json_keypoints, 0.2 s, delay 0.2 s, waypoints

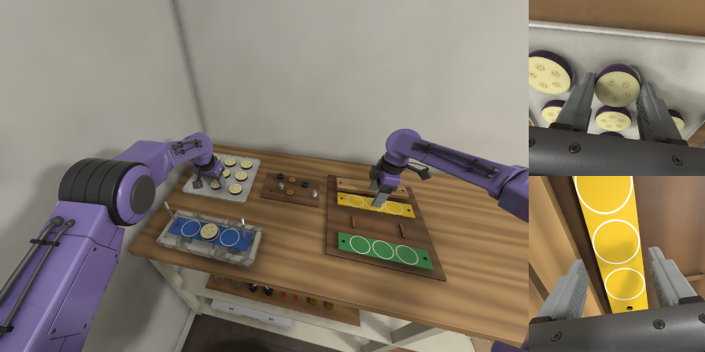R 575 -409 926, 0 0 -100, -95 30 0, 66. L 700 153 892, 24 -9 -97, 37 93 0, 46. Base. Head -3 43. Camera 134 -4 1446, 73 -4 -68, -5 -100 0
{"right": {"points": [574.8, -408.2, 1046.3, 616.0, -421.5, 926.4, 533.7, -395.8, 926.2]}, "left": {"points": [671.4, 164.6, 1008.4, 712.4, 184.1, 892.4, 688.1, 122.4, 892.4]}, "base": [0.0, 0.0, 0.000], "head": [-0.052, 0.749]}

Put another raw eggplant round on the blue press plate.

{"right": {"points": [575.2, -408.2, 1047.0, 615.9, -421.8, 926.9, 533.6, -396.2, 927.1]}, "left": {"points": [591.9, 148.7, 1052.5, 636.8, 152.4, 936.7, 594.1, 103.9, 936.6]}, "base": [0.1, 0.0, 0.000]}
